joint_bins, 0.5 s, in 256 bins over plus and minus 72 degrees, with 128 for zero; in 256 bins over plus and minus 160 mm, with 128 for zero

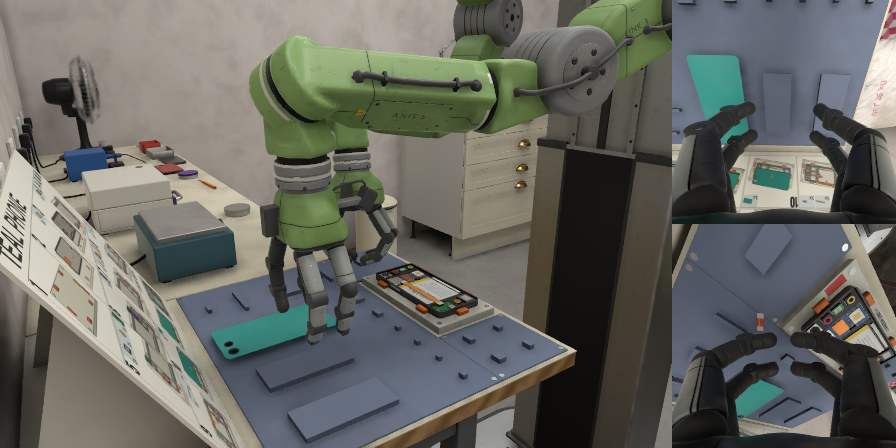R joints -14 -24 40 85 150 117 20, 408 -76 38, 6 19 -98, -72 69 9, 12, tips 18 -14 131, 18 14 131, -18 14 131, -18 -14 131. L joints -12 13 40 44 140 119 61, 575 94 80, 0 0 -100, 0 100 0, 64, tips 18 40 147, 18 -40 147, -18 -40 147, -18 40 147. Torso joints 804. Base. Camera 788 562 359, -45 -84 -32, -88 48 -4

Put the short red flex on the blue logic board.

136 130 124 128 133 122 139 26 128 128 128 128 128 128 128 128 128 128 128 128 128 128 128 128 128 128 128 130 128 128 128 128 128 128 128 128 128 128 128 128 128 128 128 128
